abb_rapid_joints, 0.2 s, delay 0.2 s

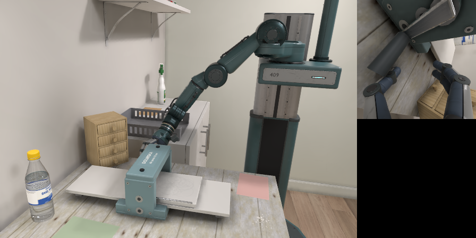R joints 34 52 122 23 -99 -47 62, 368 -471 46, 74 -24 -63, 49 -45 75, 56, tips 0 -35 122, 10 35 123, -10 35 123. Torso joints 854. Camera 1230 -131 518, -92 -24 -32, -27 96 3
MoveAbsJ [33.5,52.5,122.1,23.5,-99.0,-46.8,61.9], vmax, fine, tool0;
g_MoveTo 55.8;
Set_thumb [0.0,-35.2,121.9];
Set_index [9.7,35.0,122.9];
Set_middle [-9.7,34.9,123.1];
Set_torso [854.0];

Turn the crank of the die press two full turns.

MoveAbsJ [-0.3,90.7,117.6,30.7,-99.9,-48.8,57.8], vmax, fine, tool0;
g_MoveTo 59.4;
Set_thumb [0.0,-38.3,121.8];
Set_index [9.7,35.5,122.7];
Set_middle [-9.7,35.2,123.1];
Set_torso [857.9];
